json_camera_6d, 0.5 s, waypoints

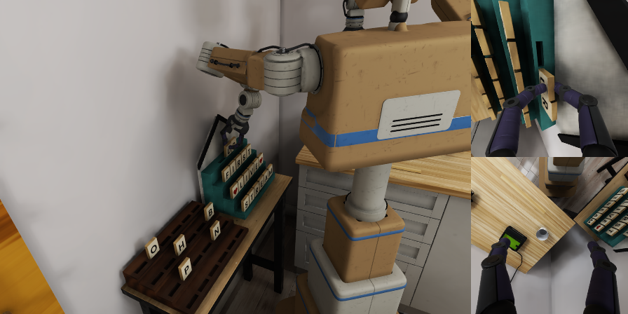R 432 -340 1188, 6 86 51, -98 14 -12, 126, tips 0 -74 146, 0 74 147. L -30 -51 1298, -35 68 64, -81 -56 15, 7, tips 0 13 147, 0 -11 145. Base. Camera 1646, -6 -86 -51
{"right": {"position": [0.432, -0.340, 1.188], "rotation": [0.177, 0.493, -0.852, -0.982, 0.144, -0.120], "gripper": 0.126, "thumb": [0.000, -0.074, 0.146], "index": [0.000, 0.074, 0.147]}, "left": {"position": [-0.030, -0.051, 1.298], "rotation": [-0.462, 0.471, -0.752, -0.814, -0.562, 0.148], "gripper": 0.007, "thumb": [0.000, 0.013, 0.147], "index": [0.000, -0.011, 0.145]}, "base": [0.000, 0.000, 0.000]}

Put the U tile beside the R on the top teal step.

{"right": {"position": [0.432, -0.340, 1.188], "rotation": [0.177, 0.493, -0.852, -0.982, 0.144, -0.121], "gripper": 0.126, "thumb": [0.000, -0.074, 0.146], "index": [0.000, 0.074, 0.147]}, "left": {"position": [-0.032, -0.050, 1.298], "rotation": [-0.461, 0.472, -0.752, -0.811, -0.568, 0.142], "gripper": 0.017, "thumb": [0.000, 0.019, 0.147], "index": [0.000, -0.016, 0.145]}, "base": [0.000, 0.000, -0.001]}
